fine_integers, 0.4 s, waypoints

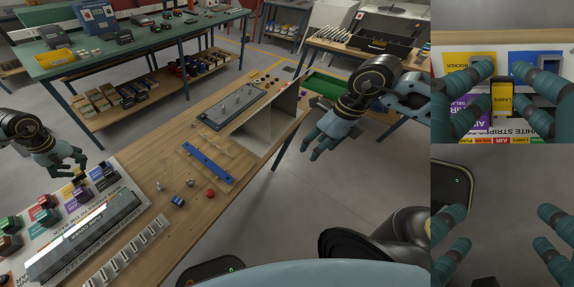R 330 -397 1068, 0 0 -100, 24 -97 0, 62, tips 19 -39 131, 19 39 131, -19 39 131, -19 -39 131. L 540 361 970, 12 6 -99, 49 -87 0, 14, tips 19 15 131, 19 -15 131, -19 -17 132, -19 17 132. Base. Head -16 50. Camera 127 -21 1448, 61 -18 -77, -28 -96 0
33048,-39683,106826,31175,3790,59,6221,1905,-3911,13084,1857,3929,13108,-1857,3880,13124,-1857,-3923,13116,53972,36089,97008,-29993,-7931,-1991,1404,1857,1537,13074,1857,-1487,13087,-1857,-1662,13171,-1857,1690,13177,0,0,0,-2788,8766

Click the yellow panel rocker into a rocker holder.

33030,-39754,106803,31178,3791,75,6268,1905,-3929,13085,1857,3965,13109,-1857,3876,13070,-1857,-3959,13038,54025,36185,95943,-29992,-7820,-2053,1402,1857,1596,13067,1857,-1475,13091,-1857,-1109,12924,-1857,1052,12984,-2,1,0,-2794,8768
